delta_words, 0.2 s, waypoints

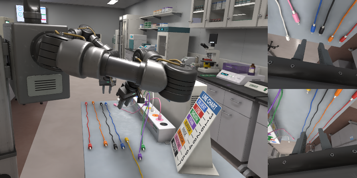R -35 335 966, -30 83 47, -71 13 -69, 32. L -173 408 1444, -11 90 43, -97 0 -24, 32. Base. Camera 519, 1 25 97, 100 -5 0

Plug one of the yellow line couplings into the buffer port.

R left 4 down 19 near 14 tipnear 3 cw 8 tipleft 4 L right 0 B500500500
